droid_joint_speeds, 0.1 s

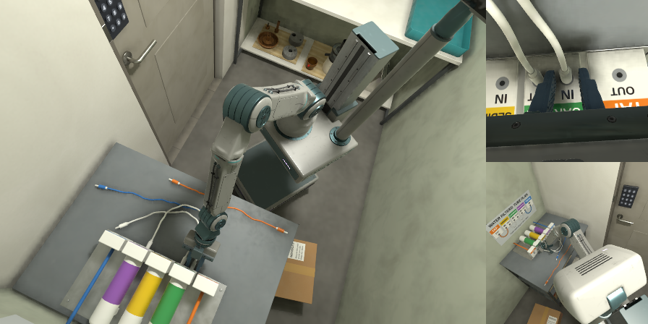R joints -6 48 21 102 12 -10 -33, 669 272 49, 56 38 -73, -57 82 -1, 27. Torso joints 524. Base. Camera 598 305 1004, -27 -26 -93, -85 52 10

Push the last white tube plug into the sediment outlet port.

[0.05, -0.06, 0.03, 0.08, -0.02, -0.01, 0.00, 0.75, 0.000, 0.000, 0.000, 0.00]
